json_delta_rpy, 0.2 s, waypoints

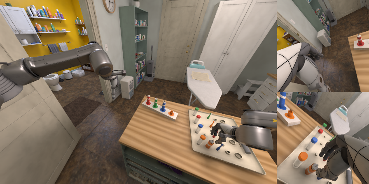R 404 -499 117, 2 -1 -100, 91 -41 2, 35, tips 14 25 134, 25 76 136, 7 77 136, -11 43 71. L 639 92 337, 0 0 -100, -100 0 0, 104, tips 9 10 133, 25 -112 135, 6 -113 135, -11 -113 131. Base. Camera 143 -10 663, 82 -7 -57, -8 -100 0

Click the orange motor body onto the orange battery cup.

{"right": {"position": {"x": 0.1, "y": 0.1, "z": 0.7}, "rotation": {"roll": 0.1, "pitch": 0.1, "yaw": 0.0}, "thumb": {"thumb_x": -0.3, "thumb_y": -0.4, "thumb_z": -0.1}, "index": {"index_x": 0.0, "index_y": 0.7, "index_z": 0.2}, "ring": {"ring_x": 0.0, "ring_y": 0.3, "ring_z": -0.7}}, "left": {"position": {"x": -0.5, "y": 0.3, "z": 0.3}, "rotation": {"roll": -0.1, "pitch": -0.1, "yaw": 0.0}}, "base": {"forward": 0.1, "left": -0.2, "turn_left": 0.0}}
